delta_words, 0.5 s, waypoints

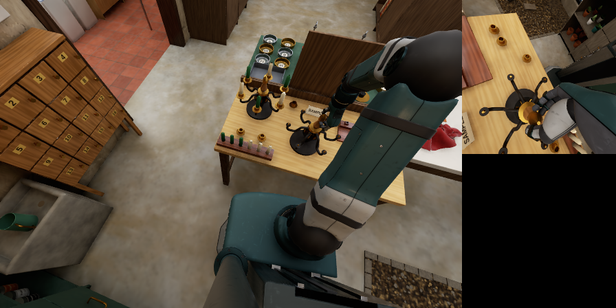R 413 650 493, -4 80 60, 4 60 -80, 30, tips 16 25 124, 24 69 126, 6 71 125. Base. Camera 886, 0 90 43, 100 0 0

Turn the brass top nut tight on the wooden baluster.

R right 4 down 1 away 2 ccw 65 open 1t500500500i500501500m500500500 B500500500
